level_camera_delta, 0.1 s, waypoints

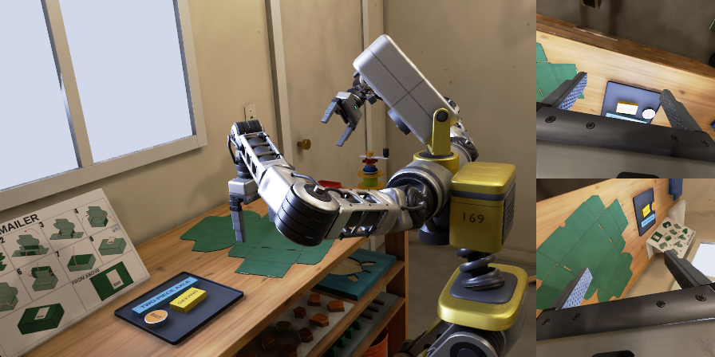R 182 288 1425, -60 64 -49, -42 -77 -48, 110. L -61 389 937, 0 100 0, -59 0 -81, 110. Base. Camera 622, -3 29 96, 100 10 0

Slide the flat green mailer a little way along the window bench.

R526533559562480478500 L500500500 B500500500
